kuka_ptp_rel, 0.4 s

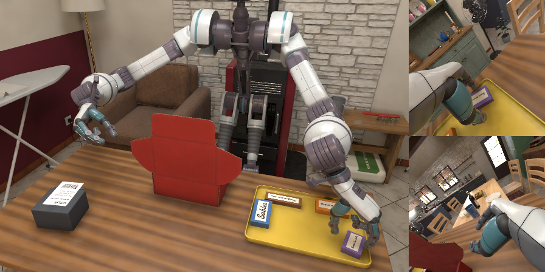R joints 64 52 -33 89 92 -38 42, 864 -289 205, 19 89 -42, 98 -21 0, 19, tips 21 30 154, 23 86 155, 9 54 93. L joints 77 28 -27 59 3 -95 71, 914 505 44, -1 1 -100, -31 -95 0, 41, tips 21 -15 153, 22 -100 155, 9 -54 93. Torso joints 483. Base. Camera 1627 307 699, -84 -27 -48, -30 95 -1

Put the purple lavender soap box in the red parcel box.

R: GRIP(19.6)
L: PTP_REL {A1 -0.31, A2 -0.16, A3 0.03, A4 -0.49, A5 -0.15, A6 0.67, A7 0.21}
L: GRIP(41.8)
